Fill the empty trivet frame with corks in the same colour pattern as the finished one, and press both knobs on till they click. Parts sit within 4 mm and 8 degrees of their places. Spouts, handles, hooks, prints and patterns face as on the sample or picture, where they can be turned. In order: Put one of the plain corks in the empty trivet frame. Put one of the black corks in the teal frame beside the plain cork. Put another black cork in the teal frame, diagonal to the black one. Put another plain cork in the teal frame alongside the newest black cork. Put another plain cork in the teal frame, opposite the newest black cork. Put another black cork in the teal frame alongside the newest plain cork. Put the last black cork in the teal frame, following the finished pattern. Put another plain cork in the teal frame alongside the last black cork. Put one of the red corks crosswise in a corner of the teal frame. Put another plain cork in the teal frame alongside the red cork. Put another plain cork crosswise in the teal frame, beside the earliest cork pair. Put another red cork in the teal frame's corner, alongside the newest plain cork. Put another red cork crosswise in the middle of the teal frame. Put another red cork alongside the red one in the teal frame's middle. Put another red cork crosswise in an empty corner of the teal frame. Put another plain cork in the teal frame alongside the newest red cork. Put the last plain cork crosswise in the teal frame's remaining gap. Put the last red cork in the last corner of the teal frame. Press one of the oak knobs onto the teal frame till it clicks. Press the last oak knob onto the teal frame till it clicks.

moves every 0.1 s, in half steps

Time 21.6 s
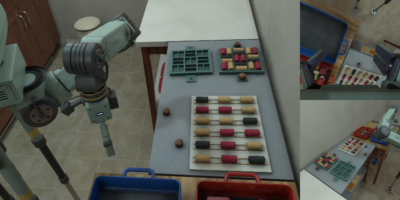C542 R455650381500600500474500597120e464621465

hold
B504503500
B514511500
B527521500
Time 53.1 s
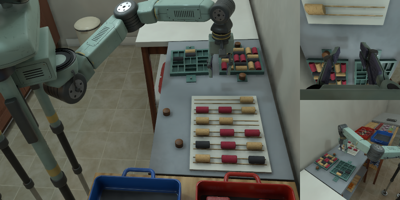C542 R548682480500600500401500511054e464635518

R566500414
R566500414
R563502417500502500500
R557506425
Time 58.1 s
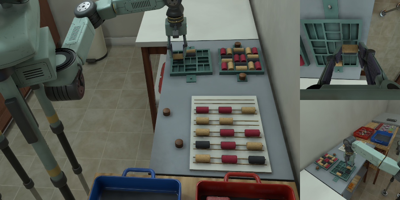C542 R509684524500600500400500508045e421639537

R500514500
R500506500
hold
hold
R500508500
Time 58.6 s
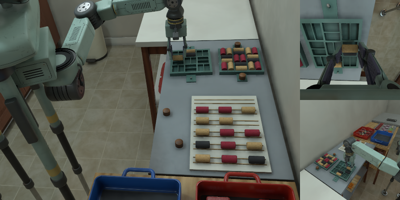C542 R509685524500600500400500508045e421639537

R500516500
R500520500
R500520500
R500518500
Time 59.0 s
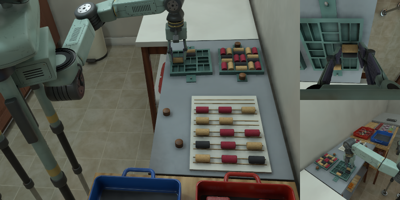C542 R509689524500600500400500508045e421641538

R500512500500500500510
R500508500500500500507
hold
hold
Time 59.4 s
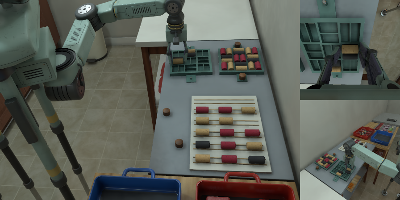C542 R509691524500600500400500508052e420642538

R500496500
R500486500
R500476500500500500477
R500478500
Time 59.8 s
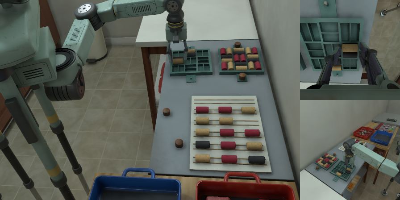C542 R509688524500600500400500508049e421641538

hold
R500500500499500498500
R500504500499500496500
R498506501
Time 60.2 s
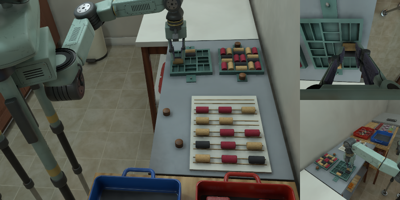C542 R509687524502600500400502508029e420641538

R500510500
R500514500
R499518498e501518504
R500524500e501520504
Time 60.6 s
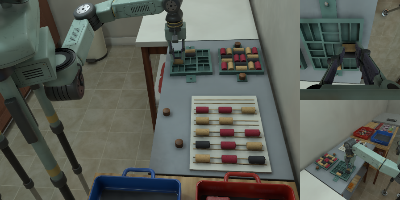C542 R509689524502600500400502508029e419642538

R500526500
R500522500
hold
hold
R500496500
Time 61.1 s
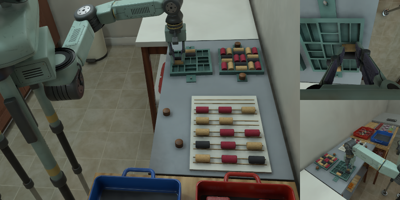C542 R509690524502600500400502508029e420643538

R501474496500500500525
R504456472
R510452441500500500500
R516470412
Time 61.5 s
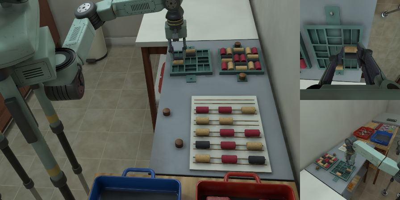C542 R510683518502600500400502508040e422639537

R519486392501502502500
R519496386
R518498384
R520500384498502501500
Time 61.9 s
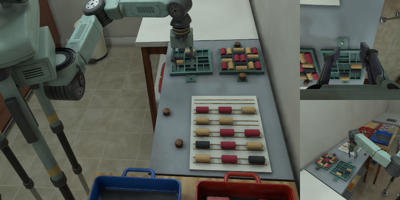C542 R514681494501600501400501509054e433635534

R519502388
R519502386
R518500384
R520500384500502500500
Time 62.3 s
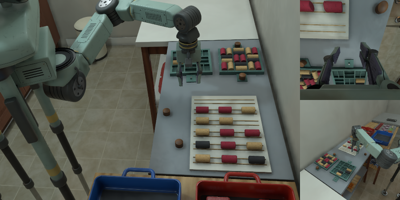C542 R518682470501600500400501510054e448632527

R519500386
R518500384498502501500
R519500388498502501500
R516504399
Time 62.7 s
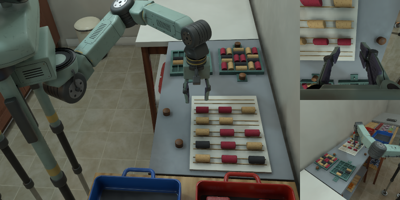C542 R521682449500600500401500511054e465629515

R513508417
R510516447
R507520473
R502518491
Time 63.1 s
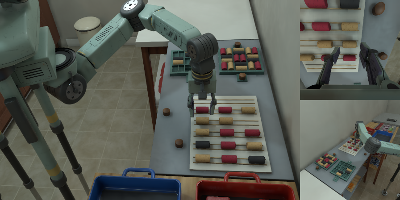C542 R524685433500600501401500511054e473629507

R499510498
hold
hold
hold
R501508502
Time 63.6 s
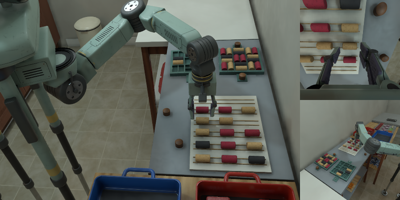C542 R524686433500600500401500511054e473630508

R502516501
R502520501
R502520499
R500516500
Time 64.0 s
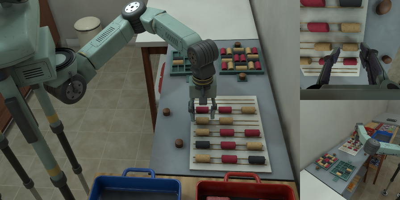C542 R524690433500600500401500511054e473631508

R500512500
hold
hold
R500500500500500500487
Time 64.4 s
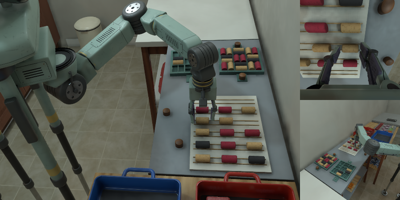C542 R524691433500600500401500511054e474632508

hold
hold
hold
hold
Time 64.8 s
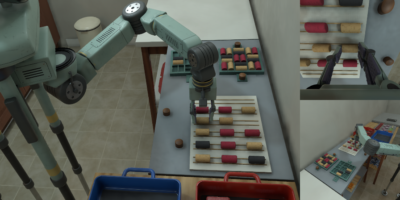C542 R524691433500600500401500511045e474632508

hold
R500498500500500500495
R500486500
R501470502
R501450516
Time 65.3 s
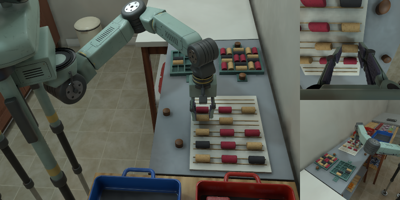C542 R524687434500600500401500512045e473631508

R504440536500498500500
R510450570
R513472594
R516488612
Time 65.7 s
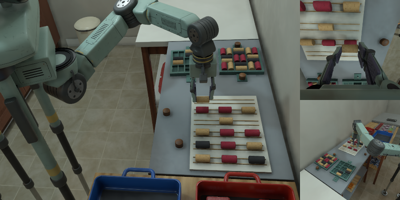C542 R527678450501600500401501511045e466628514

R515496616501498502500
R514500613
R517500614
R514500613
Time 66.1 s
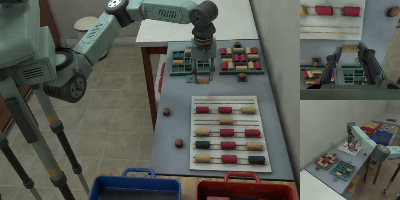C542 R530678474500600500400500510045e456631522

R514500613
R515500614502498499500
R517500614
R515502614
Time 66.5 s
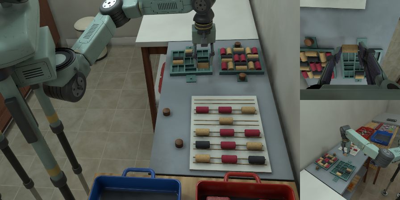C542 R533678498500600500400500509045e450633527

R516502610
R516502612
R515504608502498499500
R512516590
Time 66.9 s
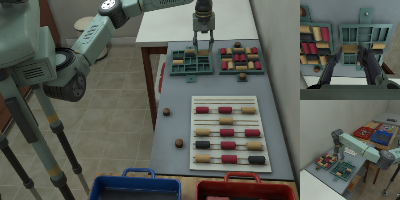C542 R536679521500600500400500508045e448635528

R510526568
R507530540
R504526515
R502520501
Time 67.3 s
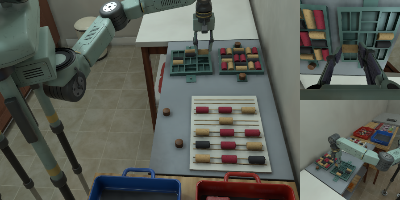C542 R537684529500600500400500508045e448638529

R499510498
hold
R500500500
hold
hold
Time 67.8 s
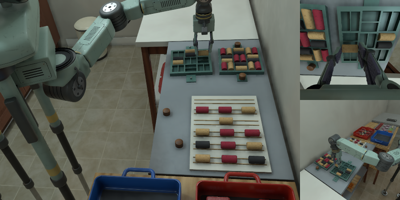C542 R537685529500600501400500508045e448639529

R500508500
R500516500
R500522500
R500520500
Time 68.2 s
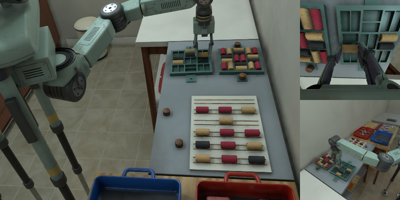C542 R537688528500600501400500508045e448640530

R498516501
R499514502499500498510
R501508502499500498507
hold
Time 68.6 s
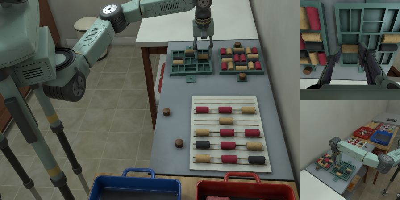C542 R537691529501600500400501508048e447642530

hold
R499498498
R499486498
R500476500500500500477
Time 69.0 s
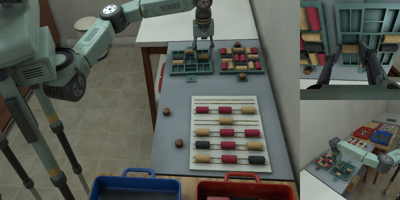C542 R537690529501600500400501508052e447641530

R500478500
hold
R500500500499500498500
R500504500499500496500
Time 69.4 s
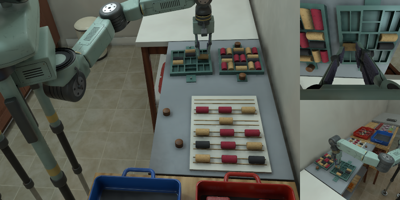C542 R537687528501600500400501508029e447640530

R498506501
R500510500
R500514500
R500518500
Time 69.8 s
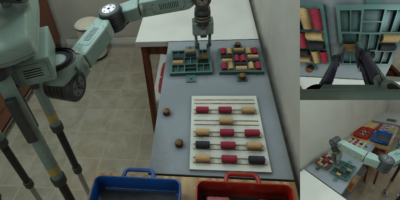C542 R537689529502600500400502508029e446641531

R500524500
R500526500
R500522500
hold
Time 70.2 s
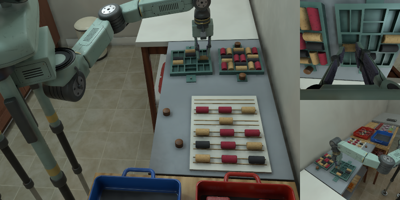C542 R537690528503600500400503508029e446642531

hold
R500498500
R499480496500500500525
R498458478500500500500
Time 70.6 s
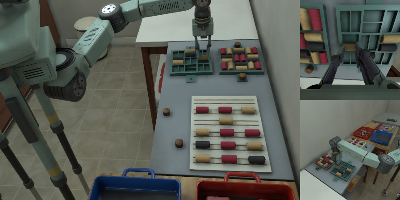C542 R537688528502600500400502508030e446641531

R494450452
R491464419
R487484398
R486494387
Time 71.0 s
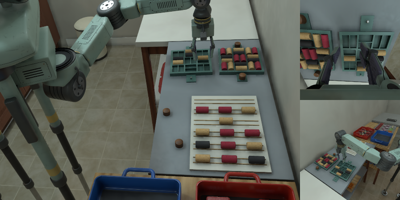C542 R534682510502600501400502508054e446636530

R485498386499502502500
R486502387
R485502386
R485500386
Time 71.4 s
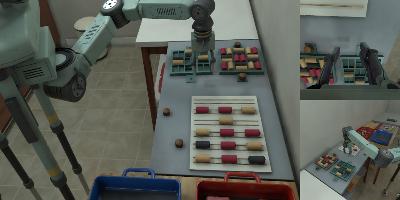C542 R531682486502600500400501509054e450634527

R486500387500502500500
R485500386
R485500386
R486500387
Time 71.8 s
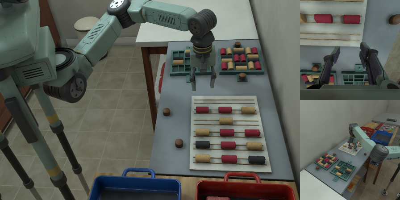C542 R528682462502600501401502510054e458632521

R484500390499502502500
R485502386
R486500387
R485500386
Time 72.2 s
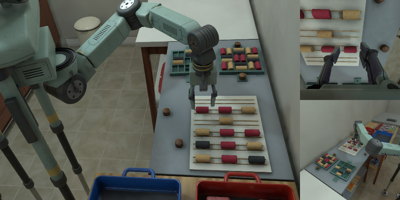C542 R525682441501600501401501511054e469629511

R486500389
R486502389498502501500
R485502392
R486504404
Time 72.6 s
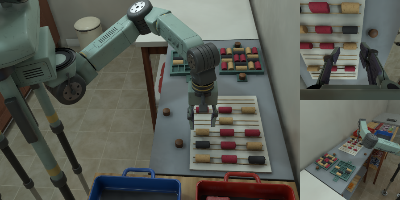C542 R522682415500600501401500511054e480627497

R490508422
R495516454
R498520478
R500516494
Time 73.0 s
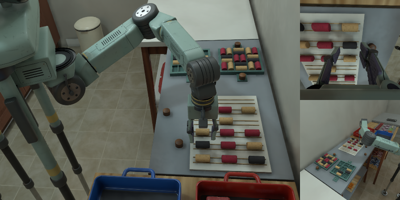C542 R521685406500600500401500511054e485627489

R499510498
hold
hold
hold
R501508502500502500500
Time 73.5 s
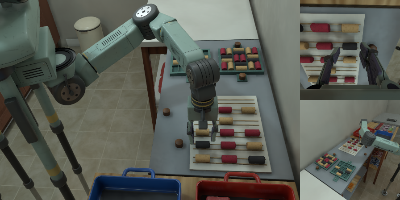C542 R521686406500600500401500511054e485628489

R501516502
R501520502
R500520500
R502514499
